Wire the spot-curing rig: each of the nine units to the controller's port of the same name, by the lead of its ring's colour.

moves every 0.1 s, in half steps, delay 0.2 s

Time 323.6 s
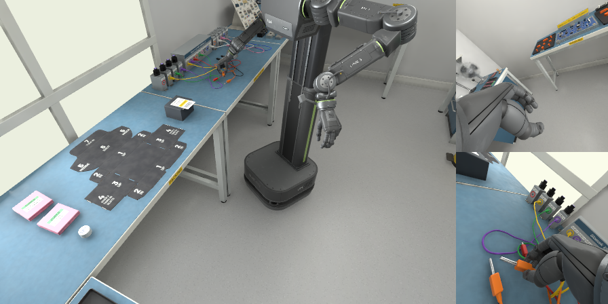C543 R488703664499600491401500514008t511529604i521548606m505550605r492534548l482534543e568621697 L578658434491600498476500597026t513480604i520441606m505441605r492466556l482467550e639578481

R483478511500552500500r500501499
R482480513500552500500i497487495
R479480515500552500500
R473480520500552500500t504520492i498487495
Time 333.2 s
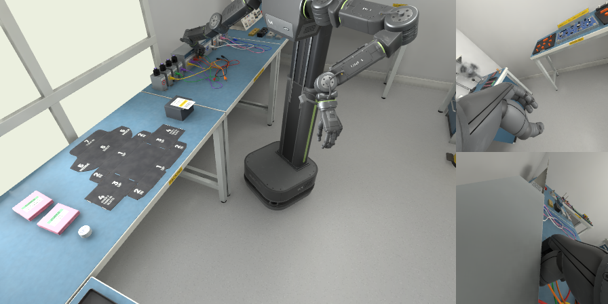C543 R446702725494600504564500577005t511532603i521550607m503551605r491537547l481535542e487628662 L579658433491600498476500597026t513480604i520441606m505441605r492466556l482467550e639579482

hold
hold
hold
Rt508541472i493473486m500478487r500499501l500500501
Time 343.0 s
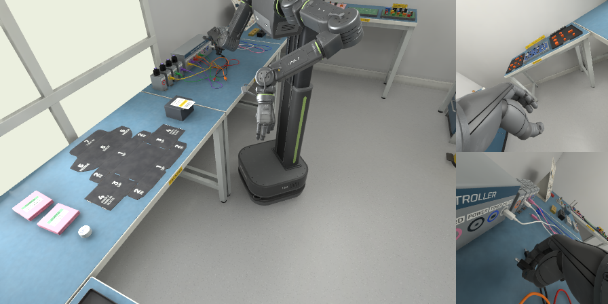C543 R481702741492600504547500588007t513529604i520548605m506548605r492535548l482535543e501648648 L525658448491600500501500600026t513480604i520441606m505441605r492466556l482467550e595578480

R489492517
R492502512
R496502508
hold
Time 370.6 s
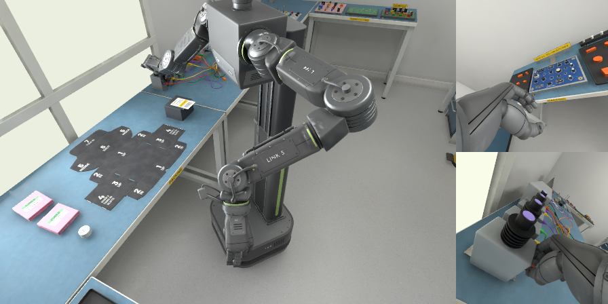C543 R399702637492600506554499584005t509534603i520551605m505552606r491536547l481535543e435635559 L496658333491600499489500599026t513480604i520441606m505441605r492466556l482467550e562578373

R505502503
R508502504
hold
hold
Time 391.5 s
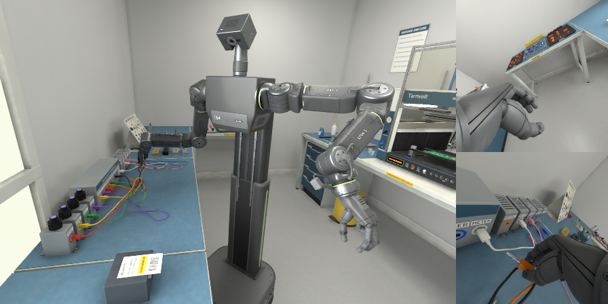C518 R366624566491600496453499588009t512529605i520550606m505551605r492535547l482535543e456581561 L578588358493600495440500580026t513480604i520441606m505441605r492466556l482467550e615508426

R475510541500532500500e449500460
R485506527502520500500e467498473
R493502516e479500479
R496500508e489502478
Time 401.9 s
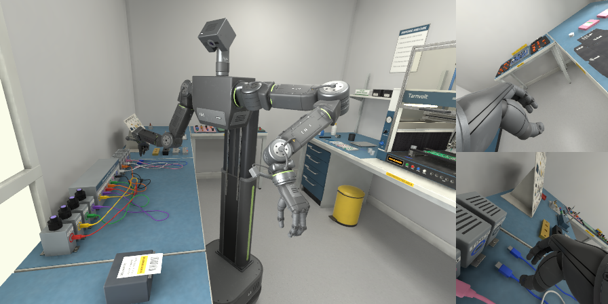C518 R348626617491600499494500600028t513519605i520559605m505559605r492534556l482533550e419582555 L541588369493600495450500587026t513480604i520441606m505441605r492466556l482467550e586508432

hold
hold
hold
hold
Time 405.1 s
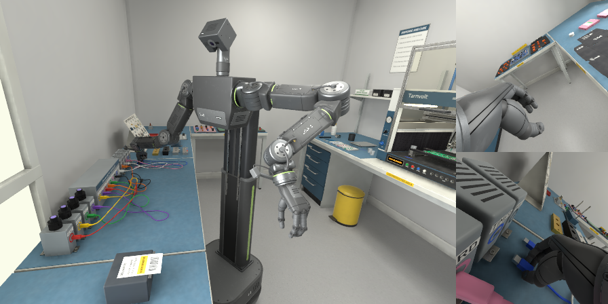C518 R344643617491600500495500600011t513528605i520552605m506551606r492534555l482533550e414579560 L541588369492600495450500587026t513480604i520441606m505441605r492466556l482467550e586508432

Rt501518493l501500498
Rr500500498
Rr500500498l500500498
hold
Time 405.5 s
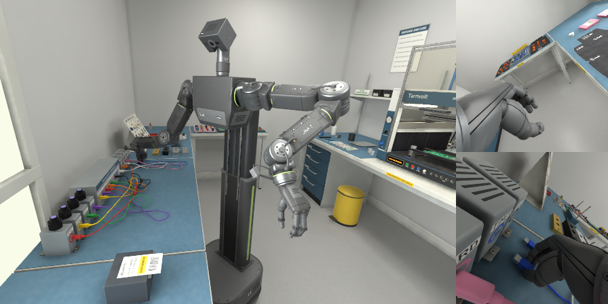C518 R344643617491600500495500600010t513529604i520552605m506551605r492534552l483533547e414579560 L541588369492600495450500587026t513480604i520441606m505441605r492466556l482467550e586508432

Rr500500498l500500498
R500498500
R500480500
R500456500r500501499l500501499
R502432502
R506420502500496500500
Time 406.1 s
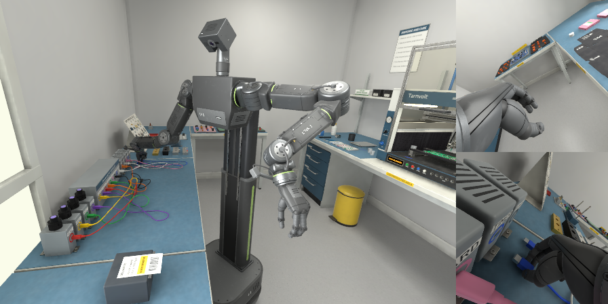C518 R344642617491600500495500600010t513529604i520552605m506551605r492533549l482533544e414579560 L541588369492600495450500587026t513480604i520441606m505441605r492466556l482467550e586508432

R520420503500488500500r499501499l500501499
R534432505500480500500
R542458504500478500500
R540482505500478500500
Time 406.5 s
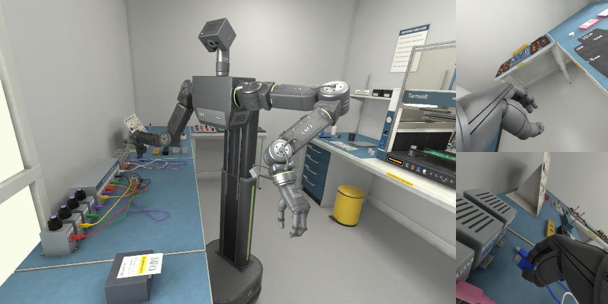C518 R345630617491600499492500600010t513529604i520552605m506551605r492535548l482535543e416580557 L541588369492600495450500587026t513480604i520441606m505441605r492466556l482467550e586508432

R530498505t500519493r500501499
R518502503500490500500
R510504504
hold
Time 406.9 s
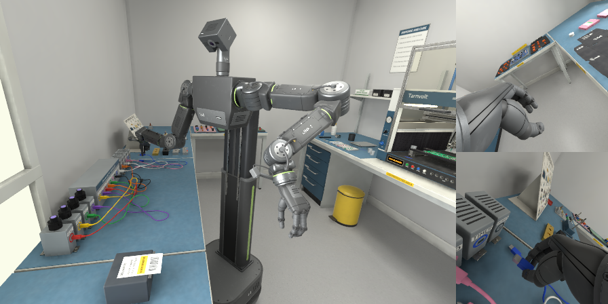C518 R351626617491600499481500598010t513529604i520551605m506551605r491535547l482535543e423584556 L541588369492600495450500587026t513480604i520441606m505441605r492466556l482467550e586508432

hold
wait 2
R480508497
R456516492502498502500
R431524486504498504500
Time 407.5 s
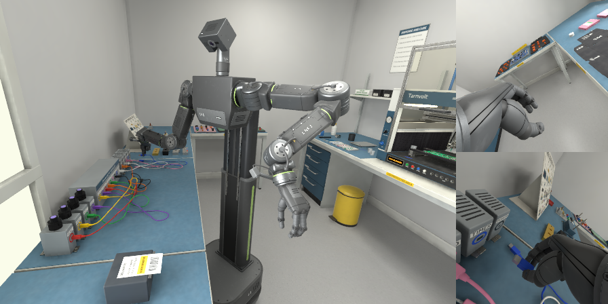C518 R351627618491600498480500598010t512529604i520551605m506551605r491536547l482535543e425584556 L541588369492600496450500587026t513480604i520441606m505441605r492466556l482467550e586508432

R421526483506498504500
R427520485
R440512488
R456506494
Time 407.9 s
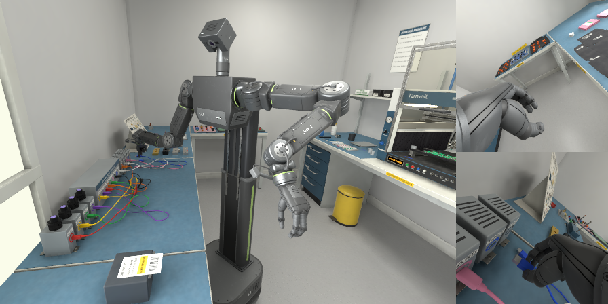C518 R343630616490600500479498598010t512529604i520551605m506551605r491536547l482535543e419582557 L541588369492600496450500587026t513480604i520441606m505441605r492466556l482467550e586508432

R470502495
R478500497
R482498497
hold
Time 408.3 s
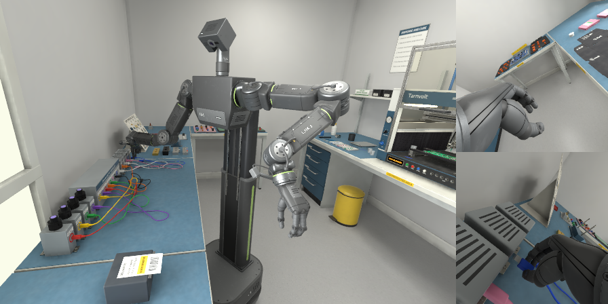C518 R335632614490599501479497598010t512529604i520551605m506551605r491536547l482535543e412578559 L541588369492600495450500587026t513480604i520441606m505441605r492466556l482467550e586508432

R492500500
hold
R498500500
Rt502519492m499489496
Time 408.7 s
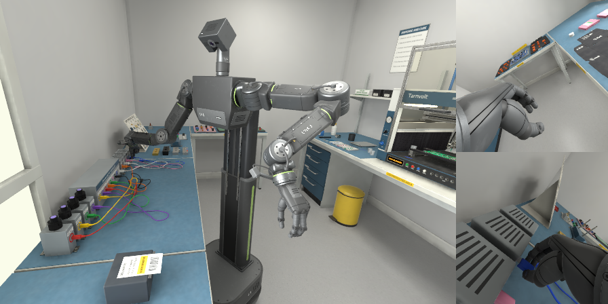C518 R333632614490599501479497598010t512529604i520551605m506551605r491536547l482535543e410577559 L541588369492600495450500587026t513480604i520441606m505441605r492466556l482467550e586508432

hold
Rt503524489i498489496m499487494
R496500498t506537478i497482491m498479488r500500501
R494500496t508542470i496477488m498475485
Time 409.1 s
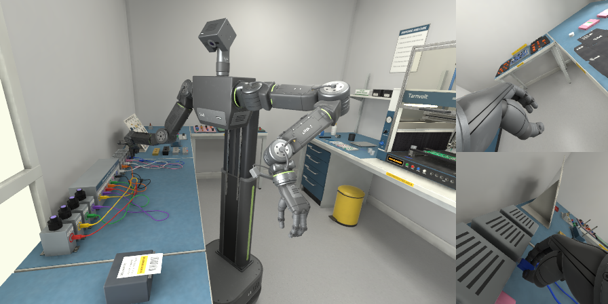C518 R332632614490599501479497598010t512529604i520551605m506551606r491536547l482535543e410577559 L541588369492600495450500587026t513480604i520441606m505441605r492466556l482467550e586508432

R492500494t508543469i496477488m497475484
R490500494500498502500i496477488r500501499
R490500492
R490498492
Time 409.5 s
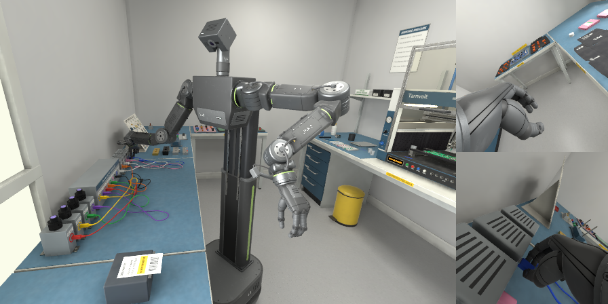C518 R332632613490599501479497598008t512530604i520551605m505551606r492536548l482535543e410577559 L541588369492600495450500587026t513480604i520441606m505441605r492466556l482467550e586508432

hold
hold
hold
R490500494
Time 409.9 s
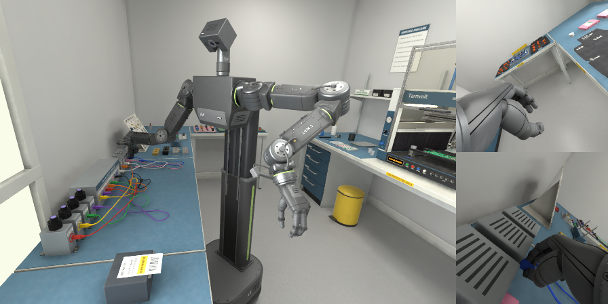C518 R331632613489599502479496598008t512530604i520551605m506551606r492536547l482535543e409577559 L541588369492600495450500587026t513480604i520441606m505441605r492466556l482467550e586508432

R488502492
R486502489
R485502487
R483502487
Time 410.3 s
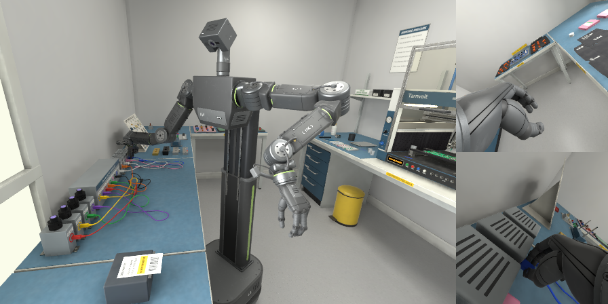C518 R331632613489599502479496598008t512530604i520551605m506551606r492536547l482535543e409576559 L541588369492600495450500587026t513480604i520441606m505441605r492466556l482467550e586508432

R483502487
R482500487
R482502487
hold
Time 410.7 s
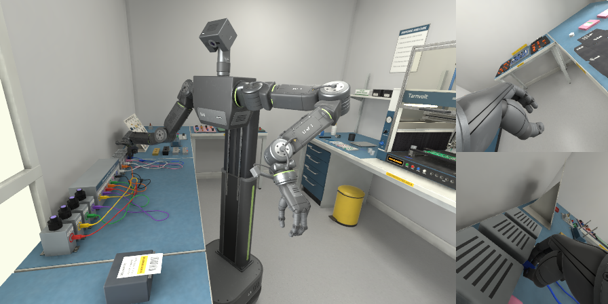C518 R330632613489599502479496598008t512531603i519552605m506551606r492536547l482535543e408576559 L541588370492600495450500587026t513480604i520441606m505441605r492466556l482467550e586508432

hold
hold
R486500489
R492500492
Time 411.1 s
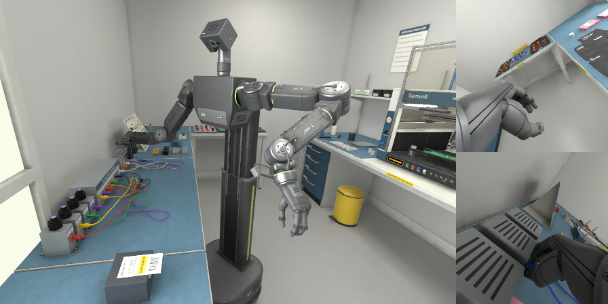C518 R330632613489599502480496598008t511531603i519552605m505551606r492536547l482535543e407575559 L542588370492600495450500587026t513480604i520441606m505441605r492466556l482467550e586508432

R496500498
R500500500
R502500502
hold
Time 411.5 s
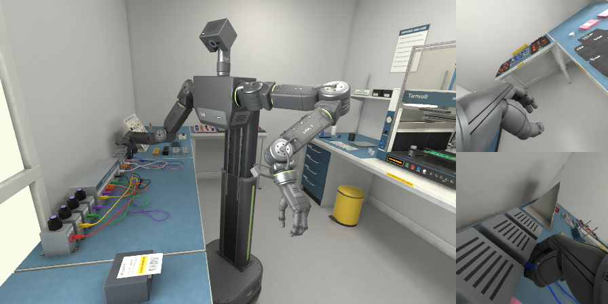C518 R330632613489599502479496598008t511531603i519552605m505551606r492536547l482535543e408575559 L541588369492600495450500587026t513480604i520441606m505441605r492466556l482467550e586508432

hold
R498500500
hold
hold
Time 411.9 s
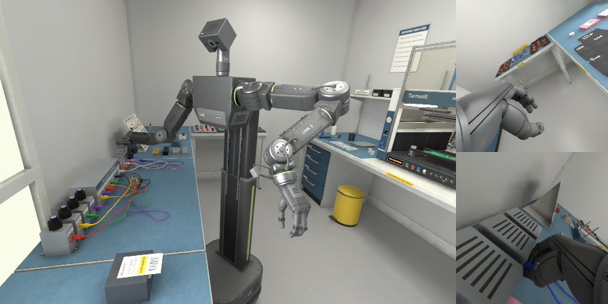C518 R330632613489599502479496598008t512530604i520552605m506551606r492536547l482535543e409576559 L541588369492600495450500586026t513480604i520441606m505441605r492466556l482467550e586508432

R498500500500500500500t505535479i497482492m498480489
Rt501513495i499494498m499493497
Rt500499500i501500500m500501500
R500500500i501501500
Rt500499500i500502500m500502500
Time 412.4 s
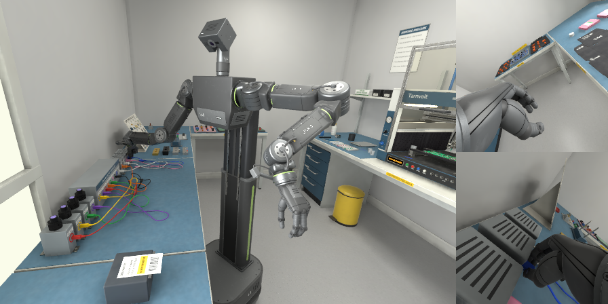C518 R330632613489599502479496598009t512530604i519552605m506551606r492536547l482535543e408576559 L541588369492600495450500587026t513480604i520441606m505441605r492466556l482467550e586508432

Rt501499500i500502500m500502500
Rt501494500i500506500m500505500r500499501l500500501
Rt501491500i500508500m500506499r500500503l501498502
Rt500493500i500506500r500499504l500498504
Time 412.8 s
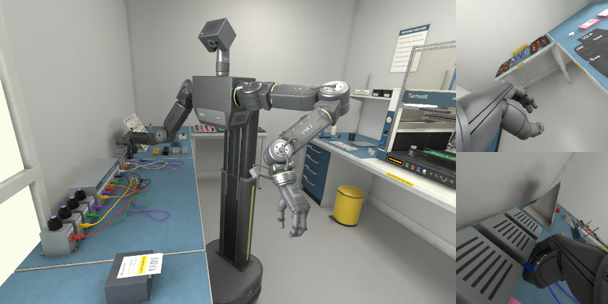C518 R330632613489599502479496598015t512527604i520554605m506554606r492536547l482535543e408576559 L541588369492600495450500587026t513480604i520441606m505441605r492466556l482467550e586508432

Ri500502500r500497504l500499503
R504498502i500498500r500498503
R514484503r500499504l500500501
R528468507r500501503l500500501
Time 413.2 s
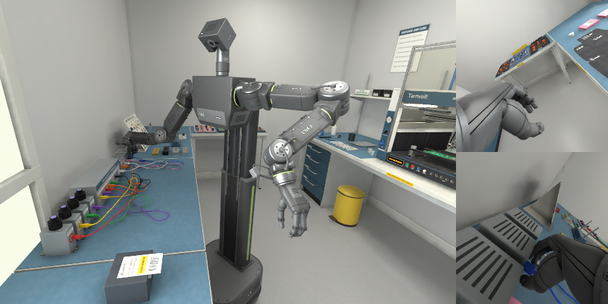C518 R330632613489599502479496598029t512519604i520562605m506560605r492535551l482533546e409576559 L541588369492600495450500587026t513480604i520441606m505441605r492466556l482467550e586508432

R546458512498500498500r500500502l500500501
R564456512496502498500t500502500i500499500m500498500r500500501l501500503
R580464505494500496500t501508499i500497500m499496499l501500502
R590478489494498496500t500501500i500499500m500499500
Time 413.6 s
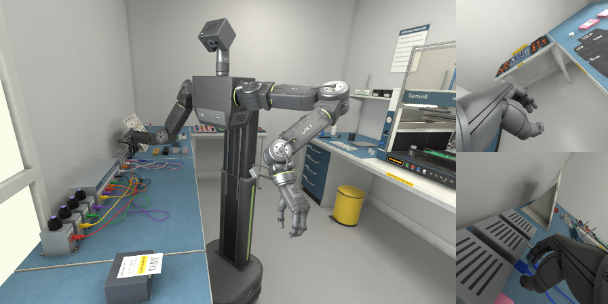C518 R333628613489599501479496598028t512519604i520559605m506560605r492534555l482533548e412578558 L541588369492600495450500587026t513480604i520441606m505441605r492466556l482467550e586508432

R580494457496494496500t501508498i500496499m500496499r500500499
R565506430498492496500t500497501i500501500m500501501r500500501l500500501
R545512422498490498500r500500501
R530516435
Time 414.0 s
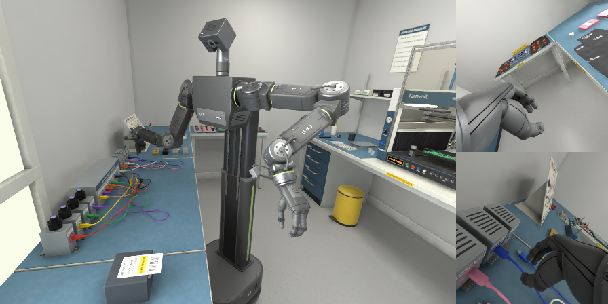C518 R346624612491600498478499598021t513524603i520557605m505557605r492534555l482533549e422583554 L541588369492600495450500587026t513480604i520441606m505441605r492466556l482467550e586508432

R517512459
R507510480r500500499
hold
R502504498
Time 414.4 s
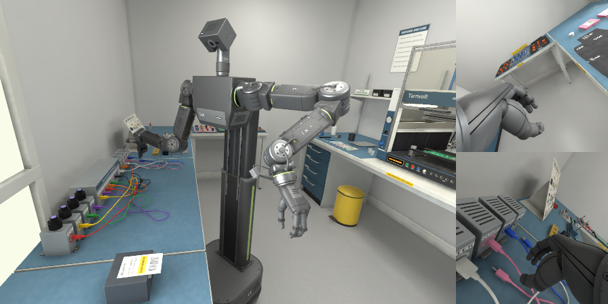C518 R352626601491600498474500597025t513521605i520558605m505558605r492534556l482533550e429585546 L541588369492600496450500587026t513480604i520441606m505441605r492466556l482467550e586508432

hold
hold
hold
hold
